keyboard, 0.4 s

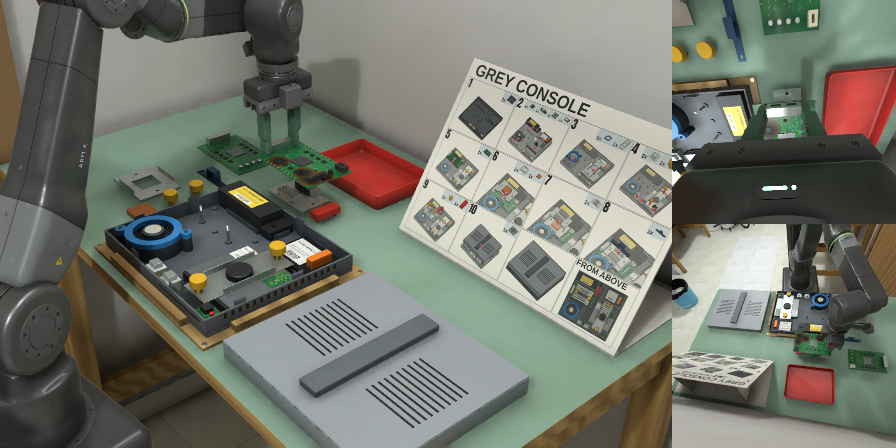R -96 642 1340, 0 100 0, 78 0 63, 47. Base. Camera 734, 0 52 86, 100 0 0

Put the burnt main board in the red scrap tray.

> d71 f1 w55 x10
